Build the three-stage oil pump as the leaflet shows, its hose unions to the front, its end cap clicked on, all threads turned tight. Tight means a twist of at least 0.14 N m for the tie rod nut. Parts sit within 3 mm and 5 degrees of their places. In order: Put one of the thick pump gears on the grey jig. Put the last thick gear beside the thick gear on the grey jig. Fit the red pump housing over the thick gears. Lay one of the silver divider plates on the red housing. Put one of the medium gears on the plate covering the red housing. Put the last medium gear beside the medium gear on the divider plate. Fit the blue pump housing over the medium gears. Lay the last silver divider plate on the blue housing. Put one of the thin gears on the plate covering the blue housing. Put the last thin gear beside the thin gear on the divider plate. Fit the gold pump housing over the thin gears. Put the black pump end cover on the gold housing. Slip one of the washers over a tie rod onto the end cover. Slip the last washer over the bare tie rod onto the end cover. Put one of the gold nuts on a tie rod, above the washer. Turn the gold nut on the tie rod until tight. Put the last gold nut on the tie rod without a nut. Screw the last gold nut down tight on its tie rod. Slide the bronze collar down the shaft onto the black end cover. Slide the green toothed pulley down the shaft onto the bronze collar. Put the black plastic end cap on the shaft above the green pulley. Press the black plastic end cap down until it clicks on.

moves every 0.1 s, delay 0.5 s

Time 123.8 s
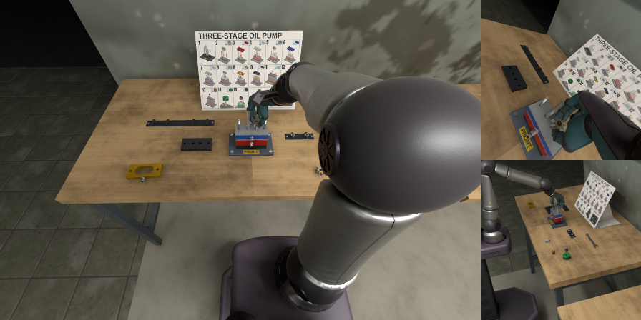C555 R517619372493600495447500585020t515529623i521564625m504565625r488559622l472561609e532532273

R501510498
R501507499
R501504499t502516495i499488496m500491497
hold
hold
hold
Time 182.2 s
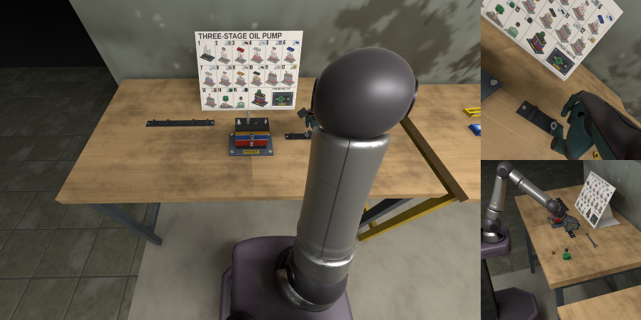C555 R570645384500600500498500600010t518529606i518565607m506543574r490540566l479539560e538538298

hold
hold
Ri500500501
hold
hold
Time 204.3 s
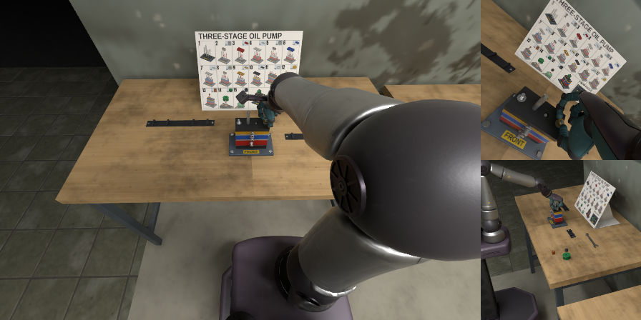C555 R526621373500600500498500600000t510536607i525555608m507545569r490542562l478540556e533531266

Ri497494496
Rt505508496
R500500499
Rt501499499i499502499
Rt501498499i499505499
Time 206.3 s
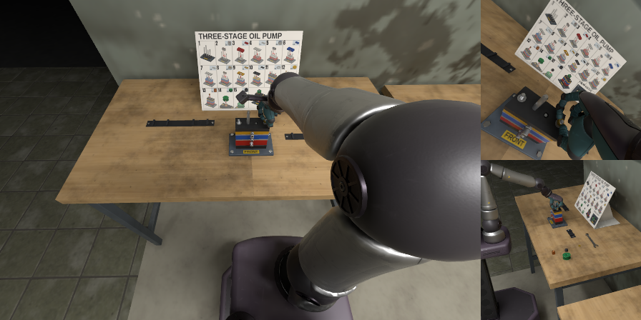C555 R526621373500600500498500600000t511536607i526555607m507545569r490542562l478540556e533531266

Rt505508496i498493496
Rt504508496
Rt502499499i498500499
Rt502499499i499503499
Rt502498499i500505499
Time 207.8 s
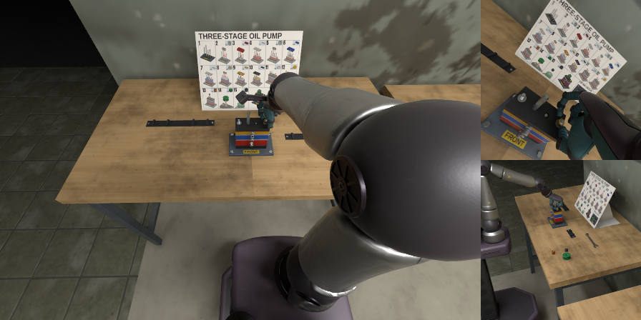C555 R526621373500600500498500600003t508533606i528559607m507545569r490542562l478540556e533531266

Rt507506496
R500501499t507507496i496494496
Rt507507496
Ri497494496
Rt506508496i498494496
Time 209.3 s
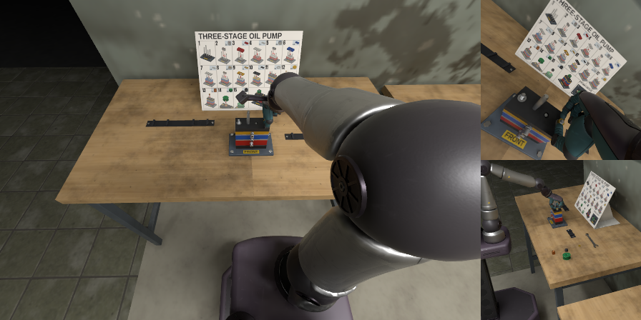C555 R525621373500600500498500600006t520532606i518562607m507545569r490542562l478540556e533531266

Rt504508499i497492498
Rt506509498i495491497
Rt507507498
hold
Ri496495496
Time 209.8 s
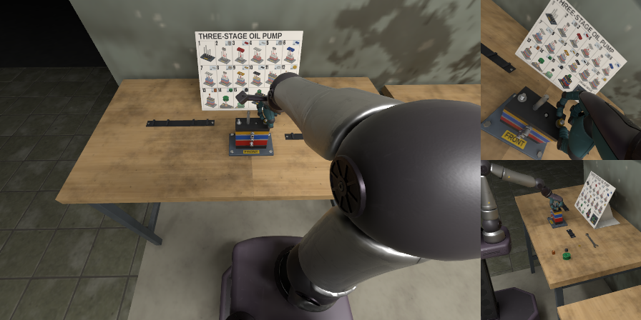C555 R525621373500600500498500600002t508534606i528558607m507545569r490542562l478540556e533531266

Rt507506496
Ri496494496
Rt507507495i496494496
hold
Rt505508496
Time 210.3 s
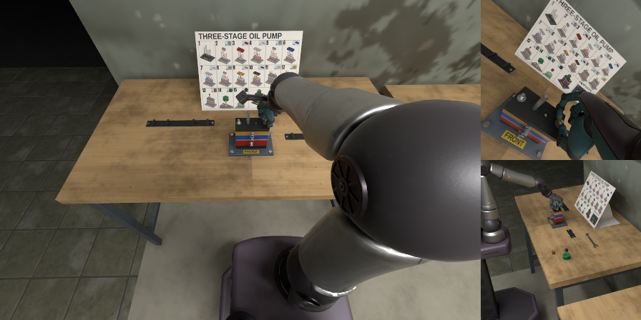C555 R526621373500600500498500600000t512536607i526555608m507545569r490542562l478540556e533531266

Rt504508496
Rt502499500i499501500
Rt502498499i498504499
Rt501497499i498505499
Rt498498500i502503500
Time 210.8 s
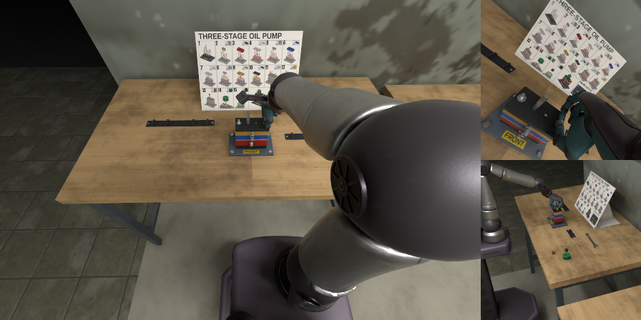C555 R526621373500600500498500600002t518534607i520558608m507545569r490542562l478540556e533531266

R501500499t493500500i506501500
Rt490502500i510498500
Rt490502500i508496500
Rt495503500i503495500
Rt501506499i498493498
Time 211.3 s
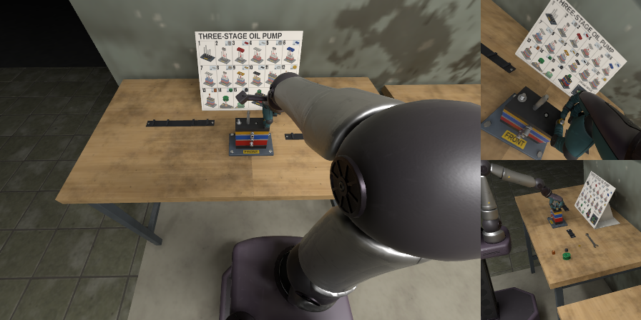C555 R525621373500600500498500600007t519531606i518562607m507545569r490542562l478540556e533531266

Rt506509498i495491497
Rt507507498
hold
Rt506506497i496494497
Rt506506497
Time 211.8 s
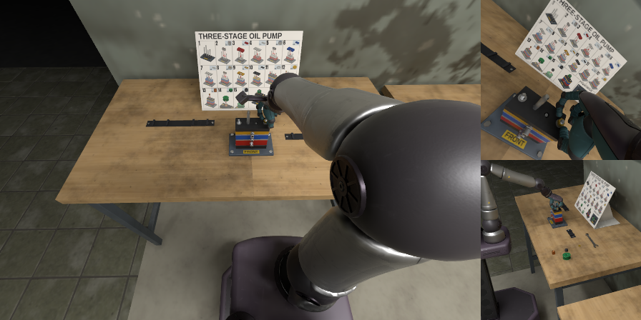C555 R525622373500600500498500600001t509535606i527557607m507545569r490542562l478540556e533531266

Rt506507496i495494496
Rt507507496i496494496
hold
Rt505508496i498493496
Rt504508496
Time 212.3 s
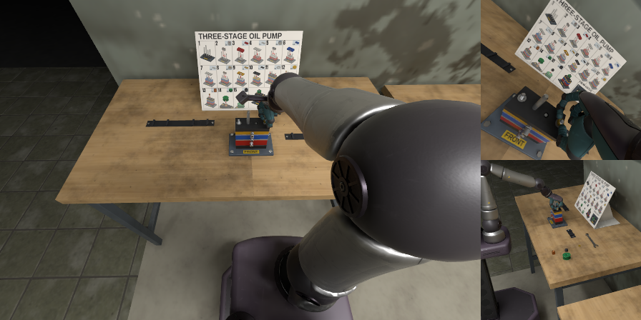C555 R525621373500600500498500600001t512535607i525556608m507545569r490542562l478540556e533531266

Rt502500500i498500499
Rt501499499i499503499
Rt501497499i499505499
Rt499498500i501504500
Rt495499500i505501500
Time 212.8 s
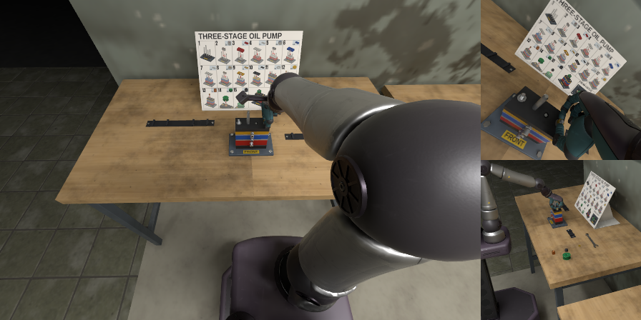C555 R525621373500600500498500600002t519534607i519558608m507545569r490542562l478540556e533531266

Rt491501500i509498500
Rt489502500i509496500
Rt493503500i505496500
Rt499505500i500494499
Rt505508498i496492497
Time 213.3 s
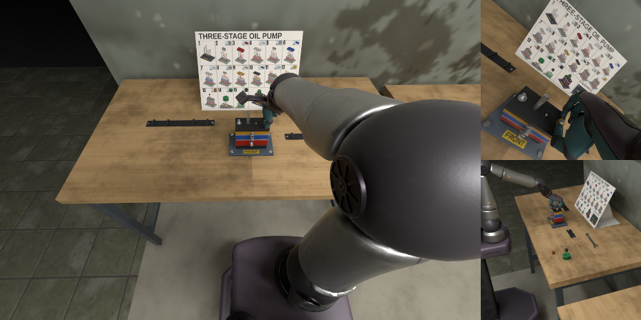C555 R525622373500600500498500600007t518532606i520563607m507545569r490542562l478540556e533531266

Rt506509497i495491496
Rt506506498i496494498
Rt506506497
Rt507506497i496495497
Rt507506496i496494496
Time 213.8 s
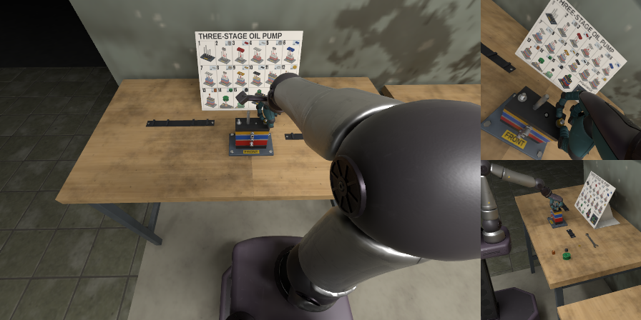C555 R526622373500600500498500600000t509536606i527555606m507545569r490542562l478540556e533531266

Rt507507496i496494496
Rt506507496
Rt506508496i497493496
Ri498493496
Rt504508496
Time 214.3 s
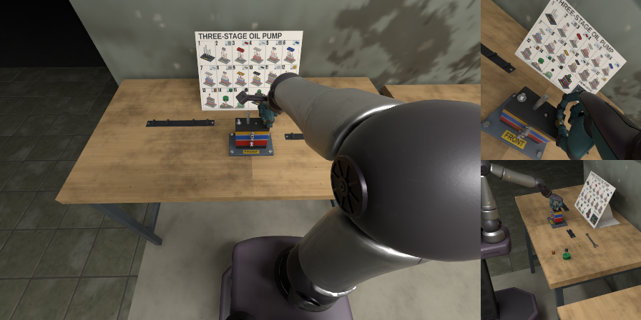C555 R526621373500600500498500600001t513535607i524556608m507545569r490542562l478540556e533531266

Rt501499499i499501499
Rt501498499i499504499
Rt501497499i500505499
Rt497498500i503503500
Rt492500500i507500500
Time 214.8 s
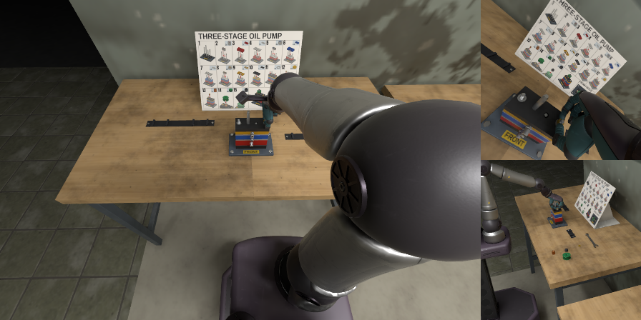C555 R526621373500600500498500600002t519534607i518558608m507545569r490542562l478540556e533531266

Rt489502500i509497500
Rt491503500i507496500
Rt497504500i503495499
Rt503507499i498492498
Rt506509498i495491497
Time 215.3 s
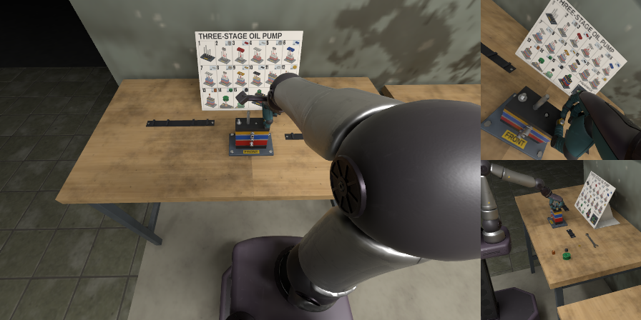C555 R525622373500600500498500600007t516532606i521562607m507545569r490542562l478540556e533531266

Rt507507498
hold
Rt506506497i496495497
Rt506506496
Rt507506496i496494496
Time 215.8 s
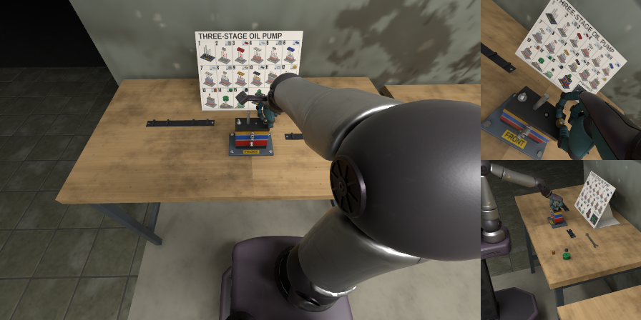C555 R526622373500600500498500600000t510536606i527555607m507545569r490542562l478540556e533531266

Ri496494496
Rt506507496
Rt505508496i497493496
Rt504508496i499493496
Rt502499500i499500500
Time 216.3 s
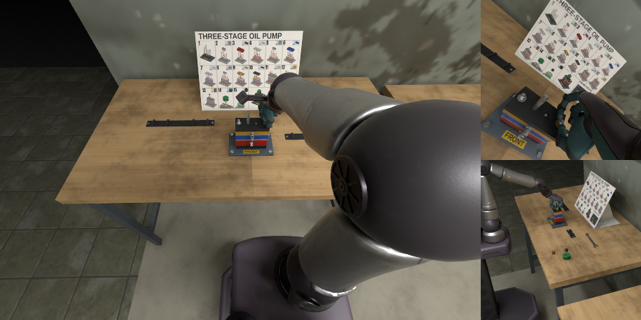C555 R526621373500600500498500600001t514535607i524556608m507545569r490542562l478540556e533531266

Rt502498499i500503499
Rt501497499i499505499
Rt498498499i501504499
Rt494500500i505501500
Rt490501500i509498500
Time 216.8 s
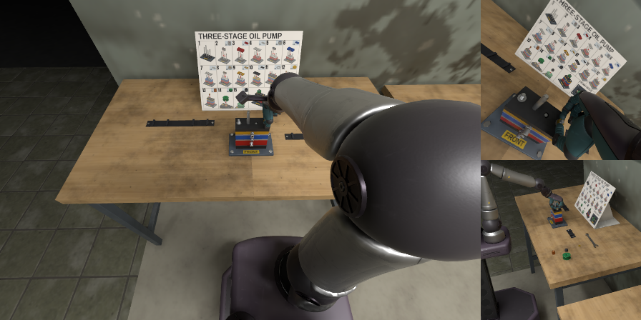C555 R526621373500600500498500600002t519534607i518558608m507545569r490542562l478540556e533531266

Rt490502500i509496500
Rt494503500i505495500
Rt500506500i499493499
Rt505509498i495491497
Rt506509498i495492497
